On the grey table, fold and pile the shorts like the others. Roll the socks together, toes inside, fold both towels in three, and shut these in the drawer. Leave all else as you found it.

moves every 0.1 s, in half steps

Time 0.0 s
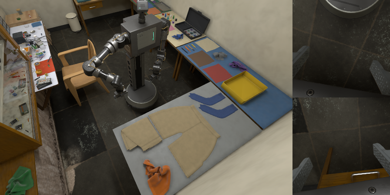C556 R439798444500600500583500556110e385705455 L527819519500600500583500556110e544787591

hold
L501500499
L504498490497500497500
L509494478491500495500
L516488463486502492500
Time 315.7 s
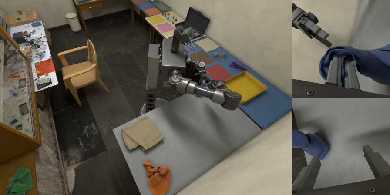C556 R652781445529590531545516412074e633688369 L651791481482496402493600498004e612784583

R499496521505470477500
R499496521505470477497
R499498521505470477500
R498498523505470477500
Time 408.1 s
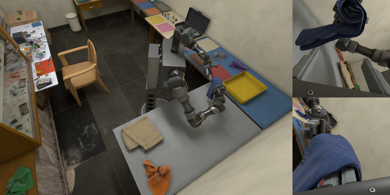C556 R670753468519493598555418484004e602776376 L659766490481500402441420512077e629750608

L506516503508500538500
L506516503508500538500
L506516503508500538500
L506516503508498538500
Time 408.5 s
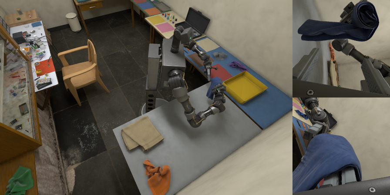C556 R670753468519493598555418484004e602776376 L661770491481500402467406507077e629752606

L504516501508498538500
L503516500507500539500
L503514500507500539500
L504514501508500538500
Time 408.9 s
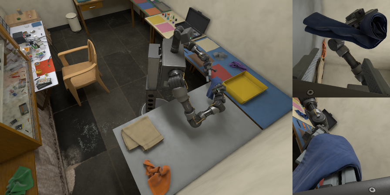C556 R670753468519493598555418484004e602776376 L662773491482499402494400502077e628755605

L501514501510500539500
L503514500508500538500
L501514499508500538500
L503514497508500538500
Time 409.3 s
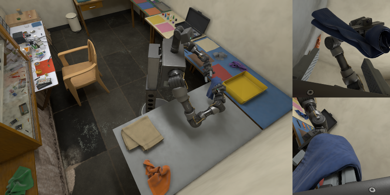C556 R670753468519493598555418484004e602776376 L662776491482500402521402496077e627757604

L503514497507500539500e504504493
L506514497507500539500e503506491
L506512497508500538500
L504512496508500538500
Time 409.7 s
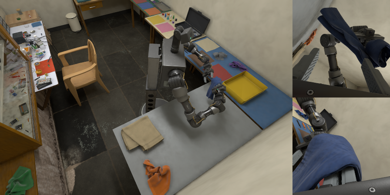C556 R670753468519493598555418484004e602776376 L663778490482500402544411492077e628758602

L503514494508500538500
L504514496508500538500
L504512496508500538500
L505512494508500538500
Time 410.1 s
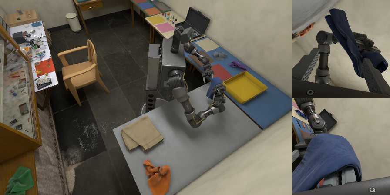C556 R670753468519493598555418484004e602776376 L664781489482500402566426488077e627761600

L505514494507500539500
L507512493507500539500
L504514493510500539500
L505512491508500538500
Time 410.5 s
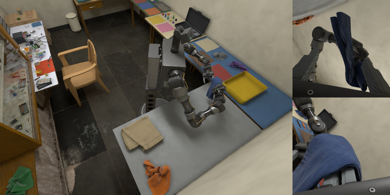C556 R670753468519493598555418484004e602776376 L665783488482500402584448484077e628763597

L505512491508500538500
L507512493508500538500
L507512493510500539500
L505512491508500538500
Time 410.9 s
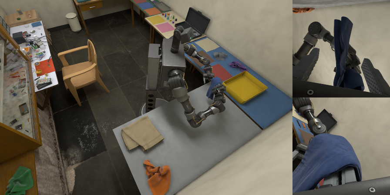C556 R670753468519493598555418484004e602776376 L666786486482500402595474482077e628765594

L504510493507500531500
L501508496504500523500
L500504497502500513500
hold
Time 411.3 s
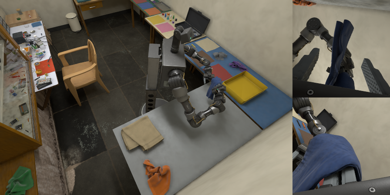C556 R670753468519493598555418484004e602776376 L667788485481500402598492481077e628766591

hold
hold
L501504496506500500500
L501508490511500500500
L499514480518500498500
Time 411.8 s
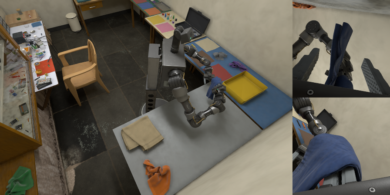C556 R670753468519493598555418484004e602776376 L667789484481503402598492481077e629766591

L499518475524500498500
L499522475527498498500
L501522476525498499500
L499518480523500499500
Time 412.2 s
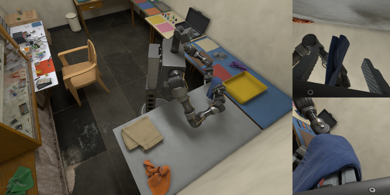C556 R670753468519493598555418484004e602776376 L667793479482522404598495481077e632764589

L499512483517500499500
hold
hold
hold
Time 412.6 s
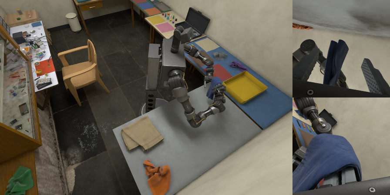C556 R670753468519493598555418484004e602776376 L667794477482527405598496481077e634762587

hold
hold
hold
hold
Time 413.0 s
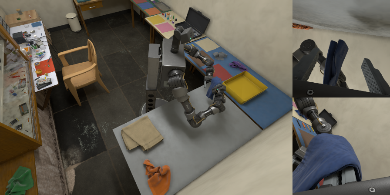C556 R670753468519493598555418484004e602776376 L667794477482527405598496481077e634762587

R500496500499500499500 L496500496497498500500
R500492500500500497500 L493498493493494502500
R500488500500500494500 L486496489486490503500
R500484500500500494500 L484492488480488503500
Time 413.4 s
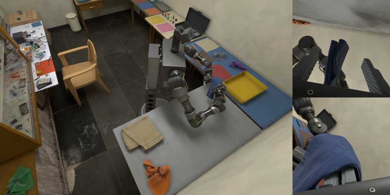C556 R670751468518493598553417484004e603776376 L665794476486521403599496485077e631765588

R500482500498500493500 L481494485477486504500
R500484500498500493500 L483492486477486504500
R500486500498500493500 L484492485477486504500
R500486500498500493500 L484490485477486504500
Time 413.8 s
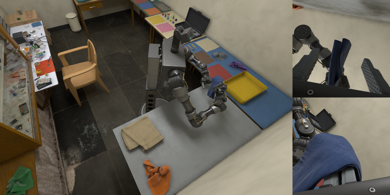C556 R670748468518493598549414485004e604775375 L662792473496505400600497496077e622774588

R500486500498500493500 L485490486479486502500
R500486500498502493500 L486490489480486503500
R499488501498502493500 L488490486482488502500
R497488500500500494500 L490490482483490501500
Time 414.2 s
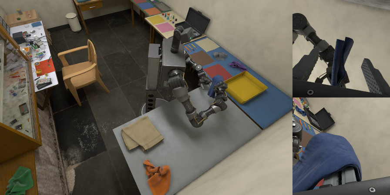C556 R670746468519493598544411486004e605774375 L659790470505492400600498505077e614781586

R499488499500500494500 L495488476484490499500
R500488500500500494500 L498486470486490500500
R500490500500500494500 L503484465486490500500
R500490500500500494500 L507480460486492500500
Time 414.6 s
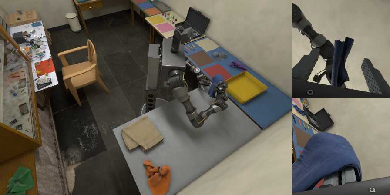C556 R670743468518493598541410486004e605773375 L660787464511482402599499511077e609786580

R500490500497500494500 L513480457486492500500
R500492500497500494500 L514480456487492499500
R500494500498500496500 L513482463490492499500
R500496500500500497500 L508486471492494500500
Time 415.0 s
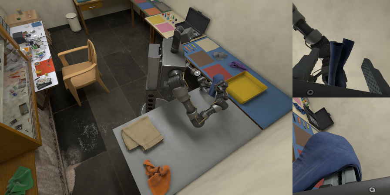C556 R670742468518493598538408487004e606772374 L662783456516474405599500517077e609789571

L504492484
hold
hold
hold
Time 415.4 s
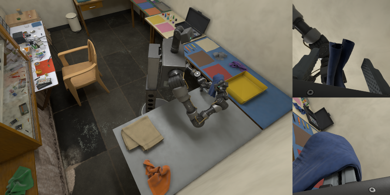C556 R670742468518493598537408487004e607772374 L663783454517473405598500517077e608790569

hold
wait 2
L500500500500500500494
L501498490
L504496479
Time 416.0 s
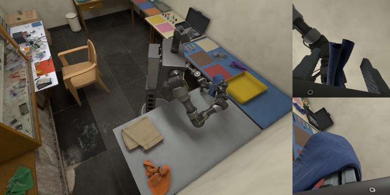C556 R670742468518493598538408487004e606772374 L663783454517473405598500517071e609790568

L503494473500500500494
L503496476e512496484
L504496484500500500494
L503498494
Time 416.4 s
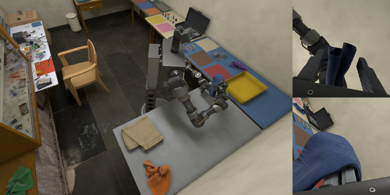C556 R670742468518493598538408487004e606772374 L663782449517473405598500517059e611789565

L500500500500500500494
hold
L499500501500500500494
hold
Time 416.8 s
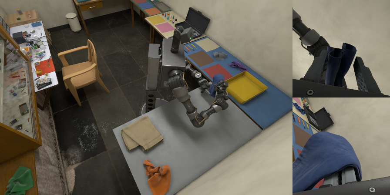C556 R670742468518493598538408487004e606772374 L664782449517473405598500517047e611789565

L500500500500500500494
hold
hold
hold
hold
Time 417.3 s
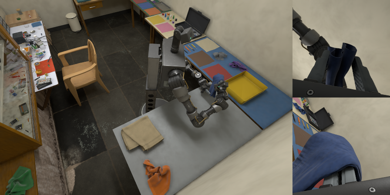C556 R670742468518493598538408487004e606772374 L664782449517473405598500517041e611789565

L500498500500500500494
hold
L500500500500500500494
hold
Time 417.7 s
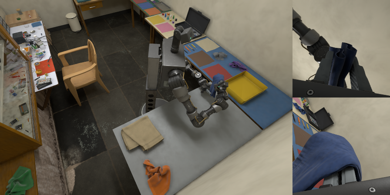C556 R670742468518493598538408487004e606772374 L664782449517473405598500517029e611789565

L500500500500500500494
hold
L499498501500500500494
hold
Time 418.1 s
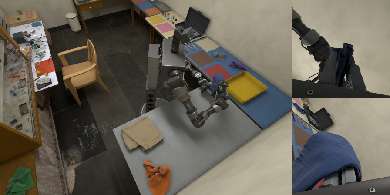C556 R670742468518493598538408487004e606772374 L664782449517473405598500517017e611789565

L500500500500500500494
hold
L500500500500500500497
hold
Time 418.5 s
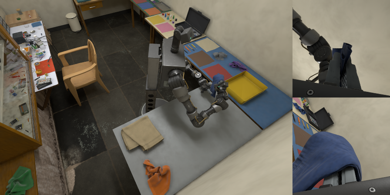C556 R670742468518493598538408487004e606772374 L664782449517473405598500517006e611789565

L499500501500500500497
hold
L500500500
hold
hold
L500500500500500500504
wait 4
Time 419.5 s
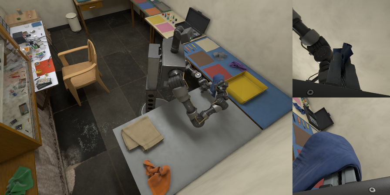C556 R670742468518493598538408487004e606772374 L664782449517473405598500517004e611789565

hold
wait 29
L502498507504506498500
L503498517510512498500
L509496528517520497500
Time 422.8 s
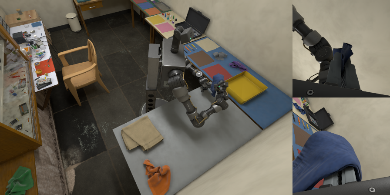C556 R670742468518493598537408487004e606772374 L664782451512477403599499512004e613788567

L514496535521528498500
R500498500501502499500 L518494536523530496500
L521494533524530495500
L522494529522530494500
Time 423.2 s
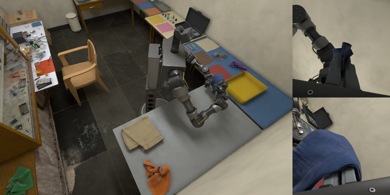C556 R670742468519493598537408486004e606773374 L667781457494490401600496495004e627776573

L526490527521528492500
R500500500499500499500 L535488524512516481500
L542484520502506469500
R497500500498500496500 L546484513493502463500
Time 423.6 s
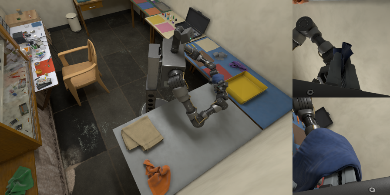C556 R670742468519493598536408486004e606773374 L674779462482501402597485482004e638764574

L548480507492500462500
R500500500500500497500 L548480504492500462500
R501500499500500497500 L545478501492500462500
R500498500498500496500 L541476500492500462500
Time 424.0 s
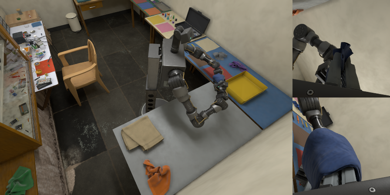C556 R670742468519493598534407487004e606773374 L683775464481500402590459483004e644757572

R500498500498500496500 L537472499493500463500
R499498501500500494500 L535468497493500463500
R500500500500502494500 L535464497492500462500
R499500499498502493500 L532462498492500462500
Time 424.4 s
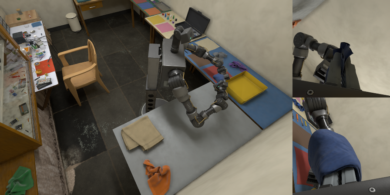C556 R670742468519493598531406487004e606773374 L691768463481500402576437486004e649750569

R499500499 L528462496492500462500
R499500501498500496500 L523460496492500462500
R499500501500500494500 L517462497492500462500
R500500500498500493500 L516462498493498463500
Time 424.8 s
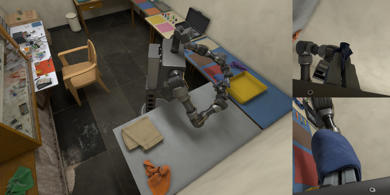C556 R670742468519493598527404488004e606772374 L696760463481500402554416490004e652744568

R500500500498500493500 L513462498493498463500
R500498500498500493500 L510460498492500462500
R500498500498500493500 L507458498492500462500
R499500499498500493500 L506460500493500463500
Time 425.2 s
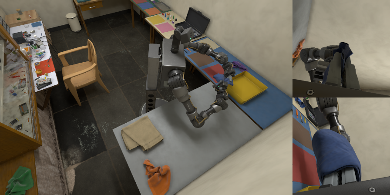C556 R670741468519493598522403489004e606772374 L698752462482500402531405494004e654739569

L506460500492500462500
R499500501500502494500 L503462500492500462500
R500500500498502493500 L500462500492500462500
R500500500497500492500 L496462502492500462500
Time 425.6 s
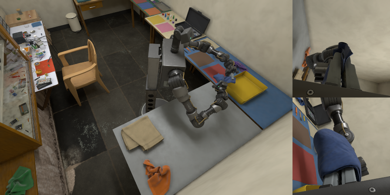C556 R670742468519493598519402489004e606772374 L699745462482500402508400499004e655734570

R500500500497500492500 L493460502492500462500
R499498501498500493500 L490460502493500463500
R497500500498500493500 L487462502493500463500
R499500499498500490500 L483462503492500462500
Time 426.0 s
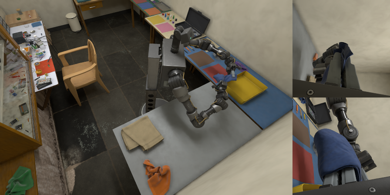C556 R670742468519493598513401491004e606772373 L696736462482500402478402504004e656730574

R499500499498502490500 L485466505492500462500
R500500500500502492500 L483468506492500462500
R500500500498500493500 L482468505492500462500
R500498500498500490500 L477470504493502463500
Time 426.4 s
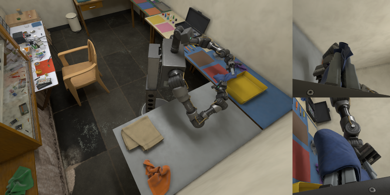C556 R670742468519493598507401491004e606772373 L693731463482500402456410508004e655726578

R500498500498500490500 L476472505493502463500
R499500501498502490500 L472472507492500462500
R500500500498502490500 L471476508492500462500
R499500501497500489500 L469478507492500462500e495474526
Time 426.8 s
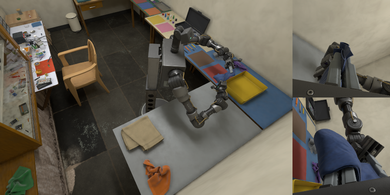C556 R670742468519492598500400492004e606772373 L688725464482500402435425512004e655722583

R500500500497500489500 L470482505492500462500e495478523
R499500499497502489500 L470486505492500462500
R499500499497502489500 L469488507492502462500
R500500500498500487500 L468490508493502463500
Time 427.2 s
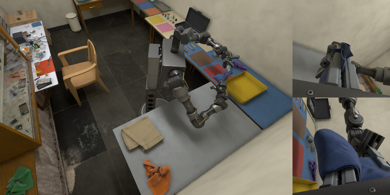C556 R670742468519493598492400494004e606771372 L682722465482500402417446516004e654719587

R500500500498500487500 L466490507493500463500
R500500500498502487500 L466492507492500462500
R499500499497502486500 L468494508492500462500
R500500500497502486500 L466496507492500462500
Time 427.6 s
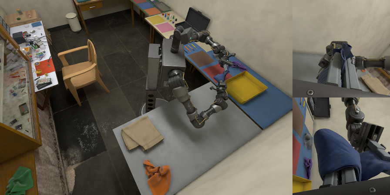C556 R670742468519493598483402496004e606771372 L675721466482500402406470518004e652717591

R500500500497500486500 L465500508492500462500
R500500500497500486500 L465506508492500462500
R500500500495502485500 L465510508493502463500
R500500500497502483500 L466510507493500463500
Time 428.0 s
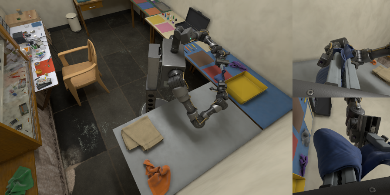C556 R670742468519493598472404499004e606771372 L668722468481500402402499519004e650716594

R499500499498502484500 L466512507493500463500
R499500499498502484500 L469516507492500462500
R500500500495502485500 L472518507492502462500e496498507
R500500500495500485500 L475520506493502463500
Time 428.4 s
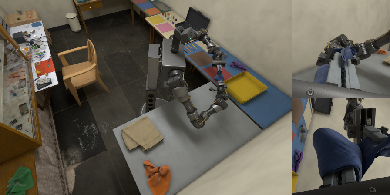C556 R670742468519493598461408501004e606770371 L662725469481500402405526518004e649717597

R501500499497500483500 L476522505493500463500
R501500499497502480500 L477526504492500462500
R500500500495502479500 L479530505492500462500
R500500500495502479500 L482536505493500463500
